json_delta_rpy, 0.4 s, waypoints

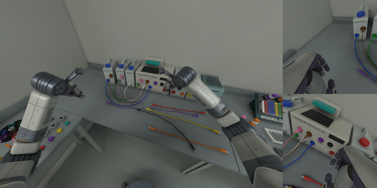R 612 -151 166, 7 28 -96, 96 -28 -1, 13, tips 17 28 106, 17 67 108, 6 44 74, -10 40 66, -21 39 60. L 532 343 194, 20 -22 -95, -74 -67 0, 12, tips 17 -28 106, 17 -67 108, 6 -43 74, -10 -40 66, -21 -39 60. Base. Head 0 43. Camera 134 2 581, 73 0 -68, 0 -100 0

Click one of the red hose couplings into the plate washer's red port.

{"right": {"position": {"x": -1.0, "y": -1.8, "z": 0.4}, "rotation": {"roll": 0.2, "pitch": -0.2, "yaw": 0.0}, "thumb": {"thumb_x": -0.4, "thumb_y": -0.4, "thumb_z": 0.9}, "index": {"index_x": -0.3, "index_y": -0.4, "index_z": -0.1}, "middle": {"middle_x": 0.0, "middle_y": 0.3, "middle_z": 0.2}, "ring": {"ring_x": 0.0, "ring_y": 0.0, "ring_z": -0.4}, "little": {"little_x": 0.3, "little_y": 0.0, "little_z": 0.1}}, "left": {"position": {"x": -1.1, "y": -1.5, "z": 1.2}, "rotation": {"roll": 0.2, "pitch": 0.0, "yaw": 0.0}, "thumb": {"thumb_x": 0.1, "thumb_y": 0.3, "thumb_z": -0.3}, "index": {"index_x": 0.0, "index_y": 0.0, "index_z": 0.1}, "middle": {"middle_x": 0.0, "middle_y": -0.3, "middle_z": -0.6}, "ring": {"ring_x": 0.0, "ring_y": 0.0, "ring_z": -0.5}, "little": {"little_x": 0.2, "little_y": 0.1, "little_z": 0.0}}, "base": {"forward": 3.0, "left": 8.1, "turn_left": 1.7}}
